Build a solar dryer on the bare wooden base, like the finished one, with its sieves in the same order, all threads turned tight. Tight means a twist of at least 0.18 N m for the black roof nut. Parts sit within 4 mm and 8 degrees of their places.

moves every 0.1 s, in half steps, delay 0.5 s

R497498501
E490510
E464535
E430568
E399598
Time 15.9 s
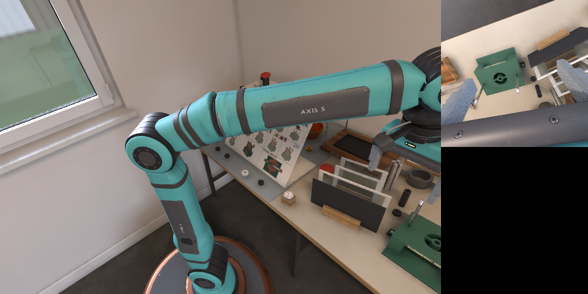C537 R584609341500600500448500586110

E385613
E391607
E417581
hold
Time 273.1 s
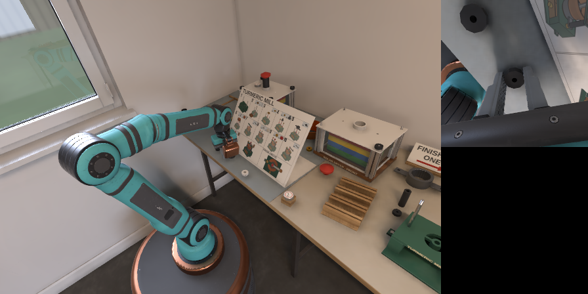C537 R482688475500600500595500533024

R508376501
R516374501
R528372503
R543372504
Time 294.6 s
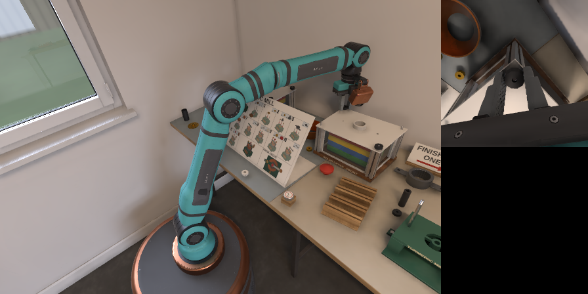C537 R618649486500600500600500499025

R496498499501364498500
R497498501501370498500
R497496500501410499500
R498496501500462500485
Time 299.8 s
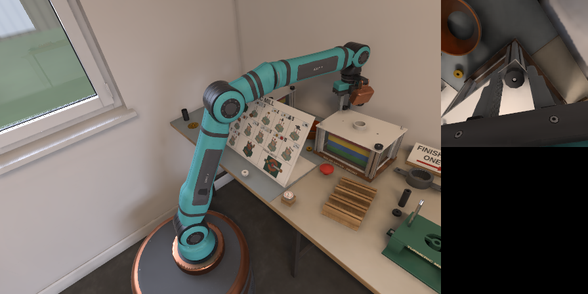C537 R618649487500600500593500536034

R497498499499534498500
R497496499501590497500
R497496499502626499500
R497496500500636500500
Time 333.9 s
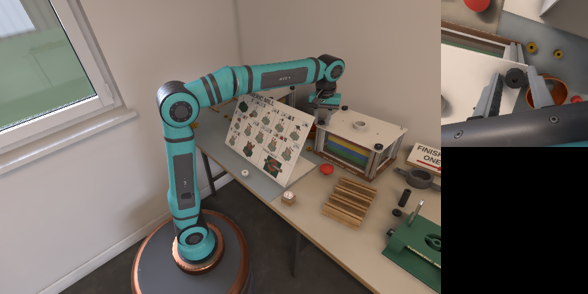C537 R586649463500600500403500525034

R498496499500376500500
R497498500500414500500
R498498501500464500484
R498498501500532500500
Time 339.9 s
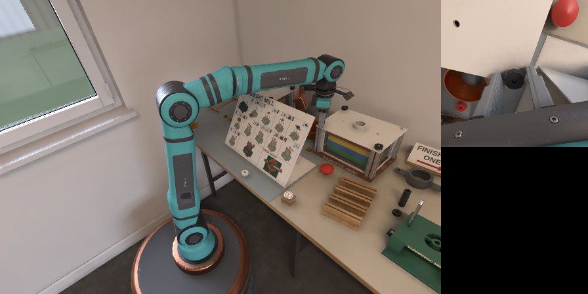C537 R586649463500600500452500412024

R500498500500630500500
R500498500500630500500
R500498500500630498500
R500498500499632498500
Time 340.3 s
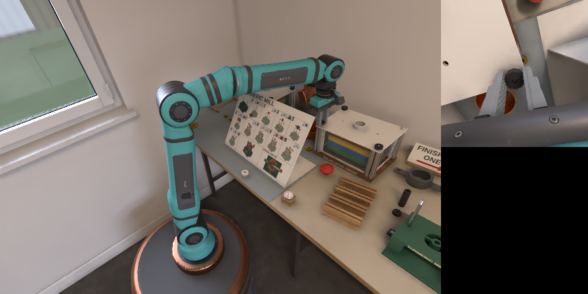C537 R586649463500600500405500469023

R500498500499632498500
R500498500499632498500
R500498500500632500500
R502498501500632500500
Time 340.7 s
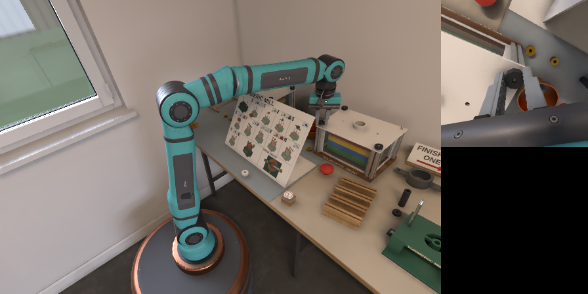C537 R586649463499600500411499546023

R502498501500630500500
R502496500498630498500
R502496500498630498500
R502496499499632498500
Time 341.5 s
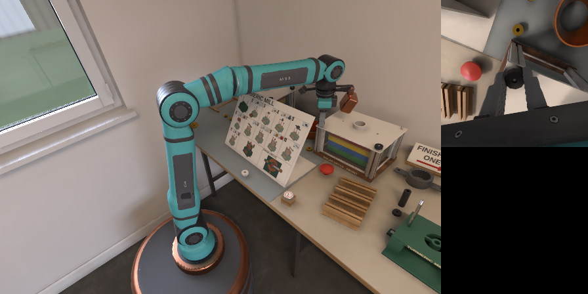C537 R586649463499600500548500587023

R501498498498586499500
R500498498498538500511
R500498498500468500500
R500498498500414500500
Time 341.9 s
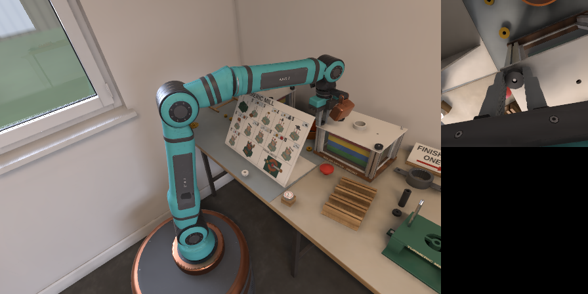C537 R586649463500600501597500526023

R498498498500380500500
R496496500500370500500
R496496501500370500500
R497496501501370498500
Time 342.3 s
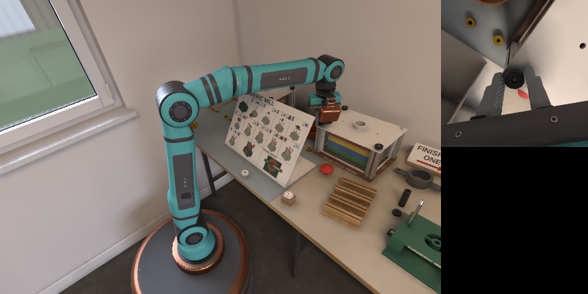C537 R586650463500600500600500494034

R497498500501370498500
R499498498502370499500
R497498499500370500500
R498498501499370498500
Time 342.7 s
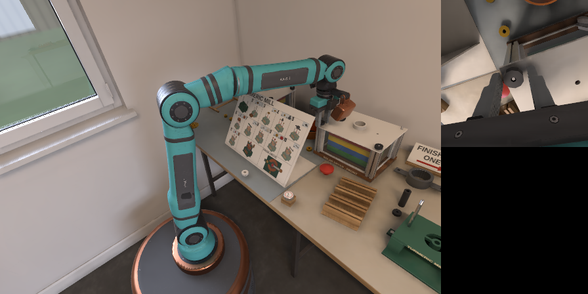C537 R586649463499600500577500564034

R498498500500368498500
R498498500500368500500
R498498499500370500500
R498498499500370500500
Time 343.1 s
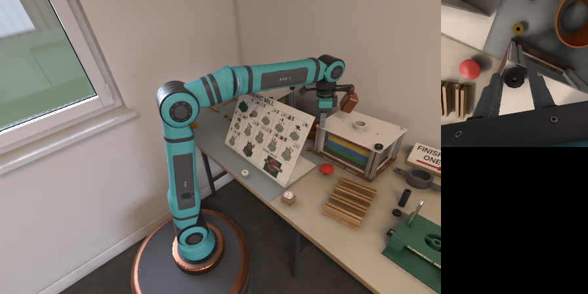C537 R586649463500600500508500600034

R497496500500370500500
R497496500500370500500
R498498501500370500500
R498498500500370500500
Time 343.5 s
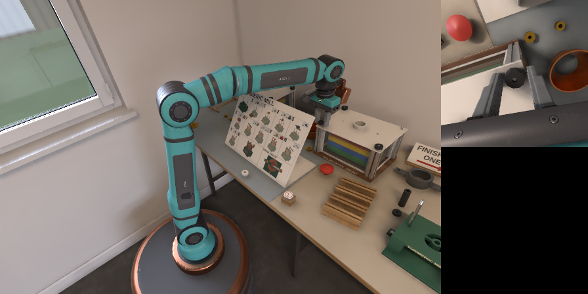C537 R586650463500600500434500575034

R498498498500370500500
R498498500500370500500
R498498499500370500500
R497498501499376502500
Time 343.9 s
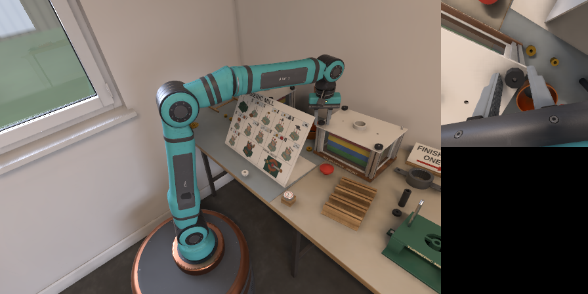C537 R586649463500600500400500505034

R497496500499414501500
R497498500500456500500
hold
hold
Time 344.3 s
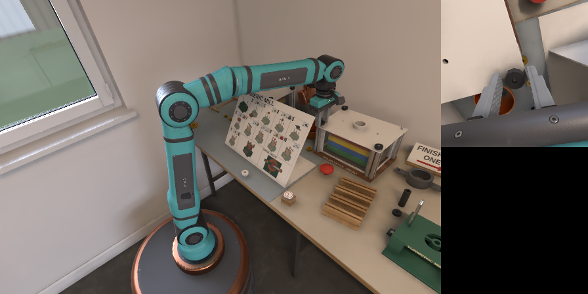C537 R586650463501600500427500432034

R500496500
R500496500500508500484
R498498501500544500500
R497498499500588500500
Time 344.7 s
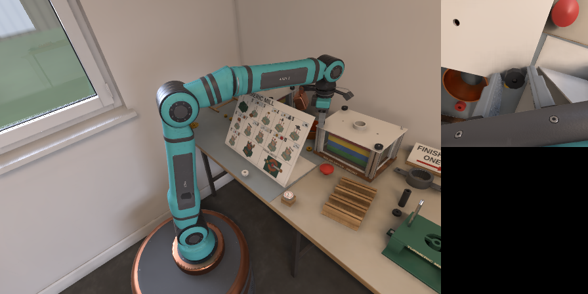C537 R586650463500600500458500409034

R497498499500620500500
R497498500500630500500
R497498500500630500500
R497498501500630500500
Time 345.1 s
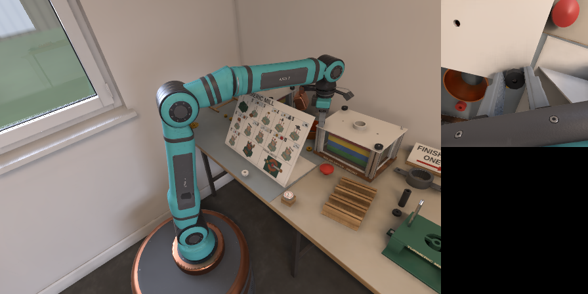C537 R586649463500600500452500412025

R499498502500630500500
R500498502500630500500
R500498502500632500500
R501498502502632499500
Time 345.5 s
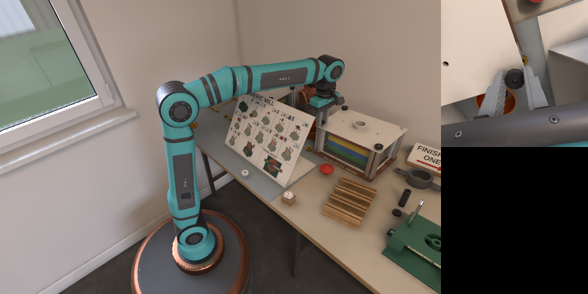C537 R586649463500600500405500469025

R500498500502630499500
R500498500502630499500
R500498500498630499500
R500498500498632499500
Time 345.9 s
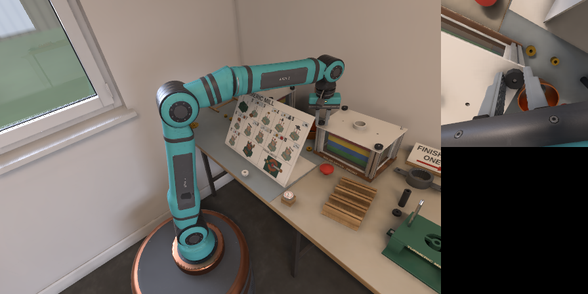C537 R586650463500600499411500546025

R500498500498630499500
R502498498500630498500
R502496498500630498500
R501496497497632499500
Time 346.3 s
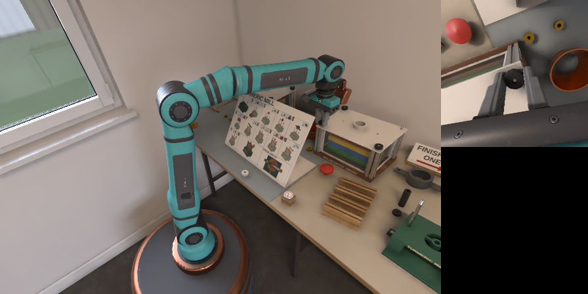C537 R585650463499600500471500596025

R501496497497630499500
R500496497499630498500
R500496497498630499500
R499496497500624500500
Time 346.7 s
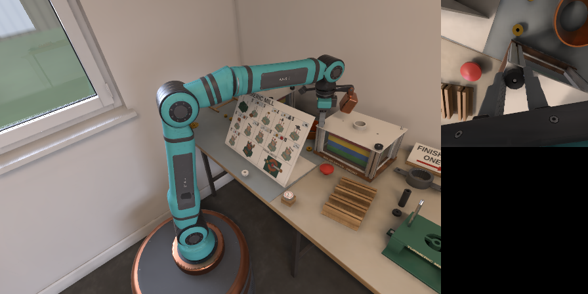C537 R586650463499600501549500587025

R499498496500586500500
R500498496500536500510
R500498496498468500509
R500498496498414500500
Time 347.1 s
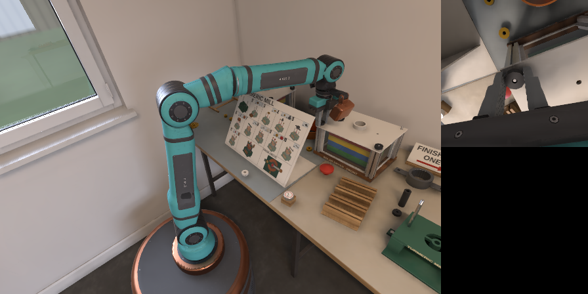C537 R586650463500600500597500526025

R500498496498380500500
R498498496500368500500
R499498496500366500500
R499498497500366500500
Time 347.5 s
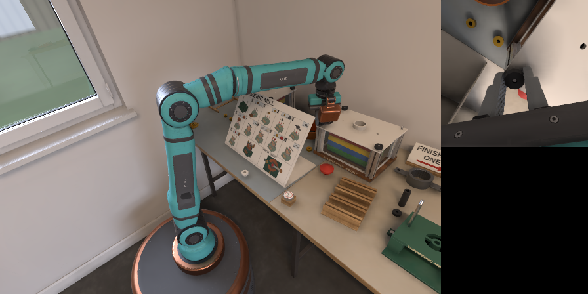C537 R586650463500600501600500494025

R498498499498368499500
R498496501500370497500
R497496499502370499500
R498496501502370499500
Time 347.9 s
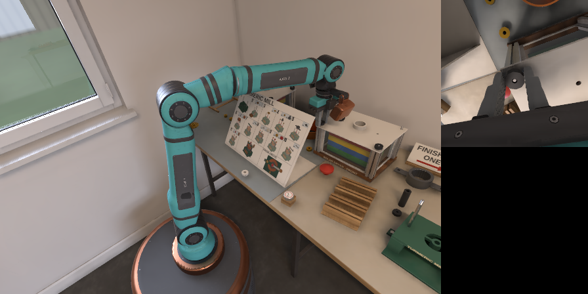C537 R586650463500600500577500563034

R498498500500370500500
R498498500500370500500
R498498499500370500500
R498498499500370500500
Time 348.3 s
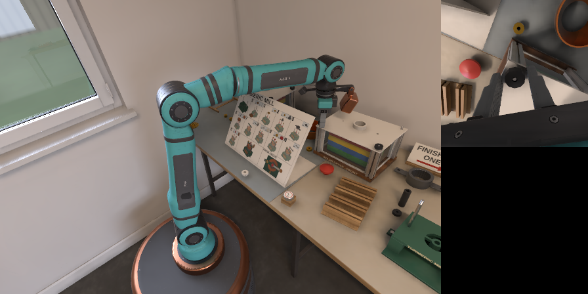C537 R586650463500600500508500600034

R497498500500368500500
R497498500500368500500
R497498499500370500500
R498498499500370500500
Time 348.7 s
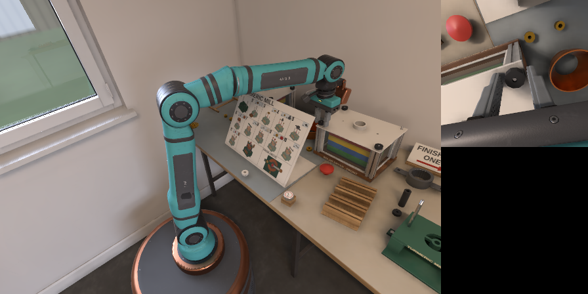C537 R586650463500600500434500575034

R498496500500370500500
R498496500500370500500
R500498500500370500500
R498498499500376500500
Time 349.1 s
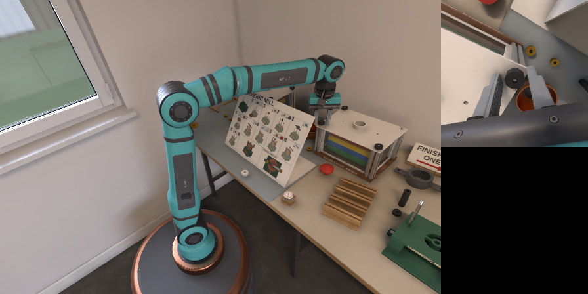C537 R586650463500600500400500505034

R497498500500414500500
R497498500500464500485
R498498501500534500500
R498498501501586502500
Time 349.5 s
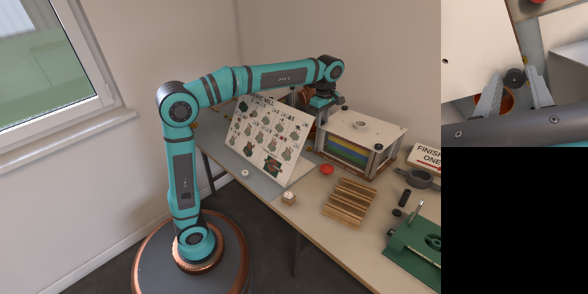C537 R586650463500600500427500432034

R498498501501620502500
R498498501500630500493
R500498500500632500504
R500498500500632500500
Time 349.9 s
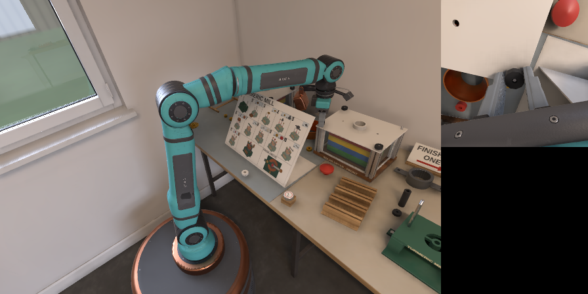C537 R586650463500600500452500412025

R500498500500630500500
R500498500500630500500
R500498500500630500500
R500498500499632498500
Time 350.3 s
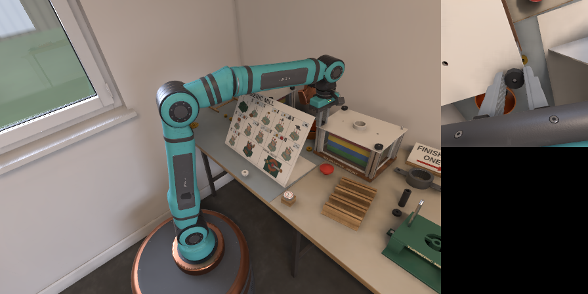C537 R586650463500600500405500469025

R500498500499632498500
R500498500499632498500
R500498500498632499500
R500498500498630499500
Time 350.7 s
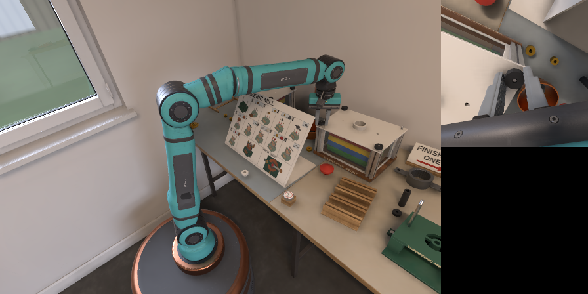C537 R586650463499600500411499546025

R500498500498630499500
R500496500498630500500
R500496500500632498500
R502496499499632498500
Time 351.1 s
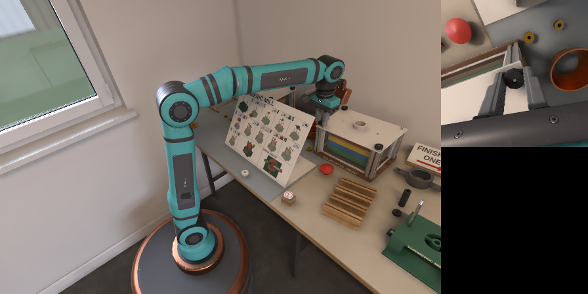C537 R586650463499600500471500596025

R502496499499632498500
R502496499500630500500
R501496498500630500500
R501496498500624500500
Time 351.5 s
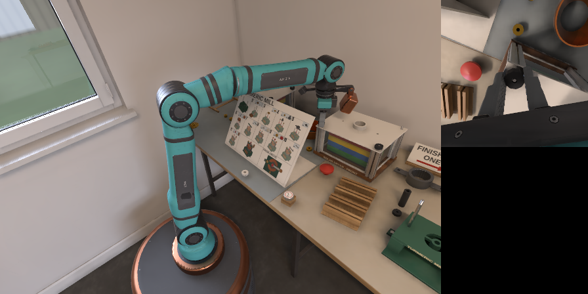C537 R586650463499600500549500587025

R501496498498588499500
hold
R500496498498512500500
hold
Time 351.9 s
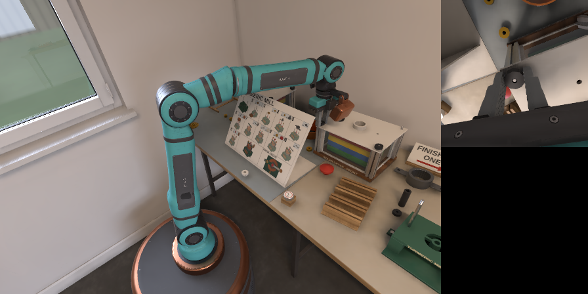C537 R586650463500600501596500526025

hold
R500496498500456500510
R500496498500410500509
R498498500500376500500
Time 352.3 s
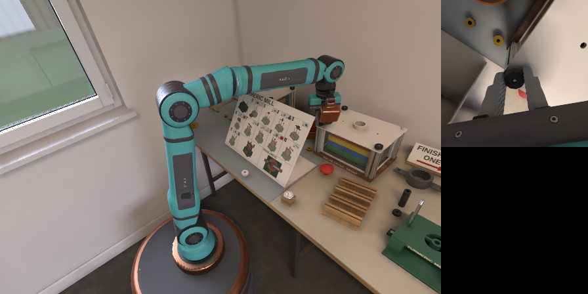C537 R586650463500600500599500488025

R498498500500370500500
R498498501500370500500
R498496499500368500500
R497496500501368498500
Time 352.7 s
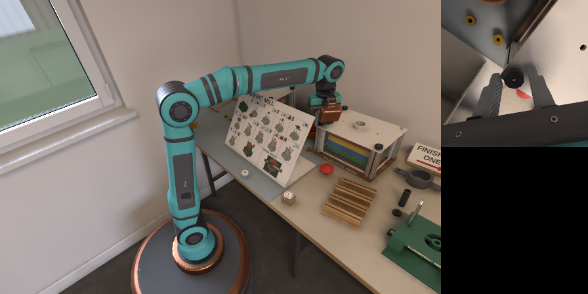C537 R586650463500600500600500509034

R497496500502370499500
R497498499502370499500
R498498499500370500500
R498498500500370500500
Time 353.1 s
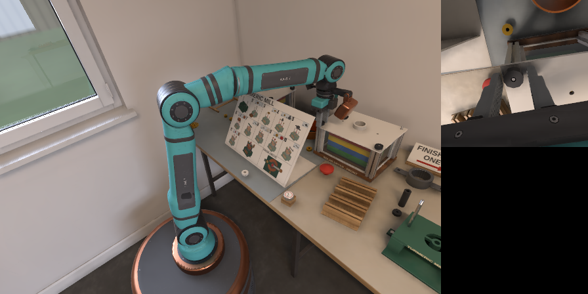C537 R586650463499600500563501578034

R498498500500370500500
R497498501500370500500
R498498499500370500500
R497496500501370498500
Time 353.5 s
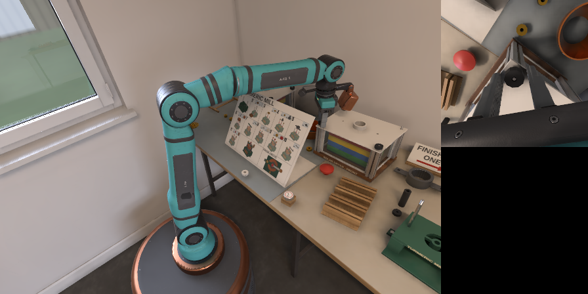C537 R586650463500600500488500599034

R497496500502370499500
R497498499500370500500
R498498499500370500500
R498498500500370502500
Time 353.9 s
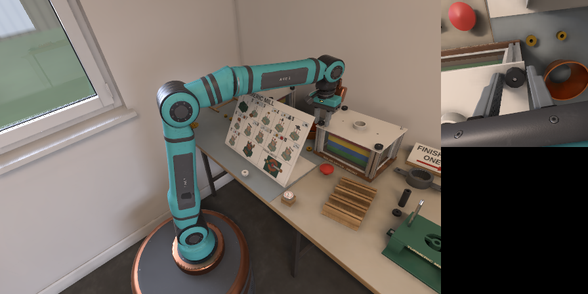C537 R586650463500600499420500560034

R498498500500368500500
R498498499500368500500
R498498499500376500500
R497498500500414500500
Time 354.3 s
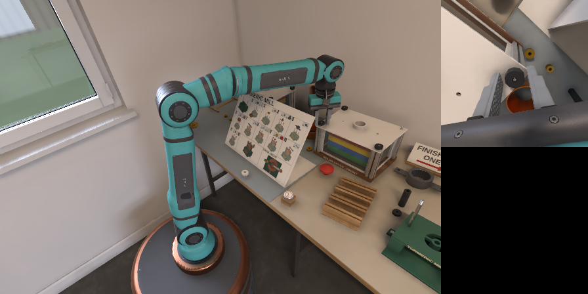C537 R586650463500600500401500485034

R498498501500464500485
R498498501500534500500
R498498501500588500500
R498498501500622500500
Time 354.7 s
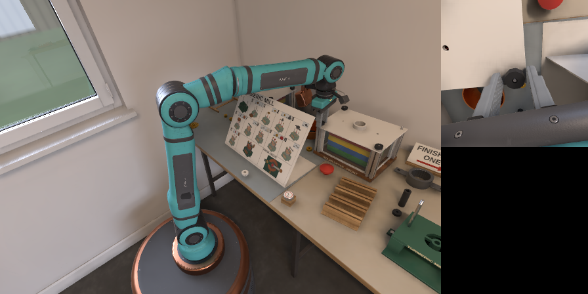C537 R586650463500600500442500419034

R498498501500632500500
R499498502500634500495
R500498500500634500500
R500498500500634500500
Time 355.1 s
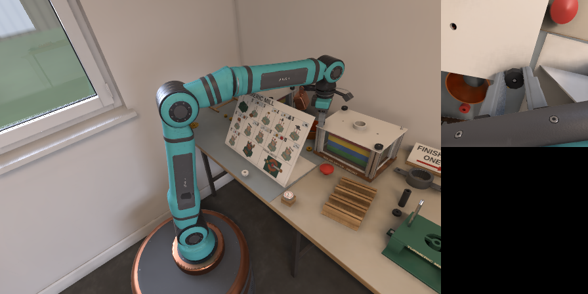C537 R586650463500600500439500421023

R500498500500634500500
R500498500500634500500
R500498500500632500500
R500498500500632500500
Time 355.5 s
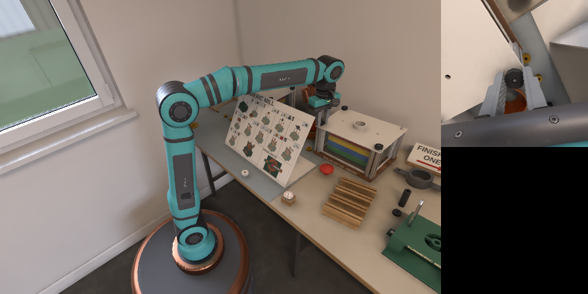C537 R586650463500600500400500490023

R500498500500632500500
R500498500498634499500
R500498500499634497500
R500498500499634498500
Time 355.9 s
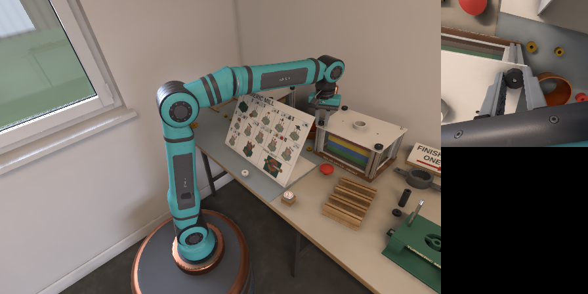C537 R586650463499600500425500566023

R500498500498632498500
R500496500500632500500
R500496500500626500500
R502496499500588500500
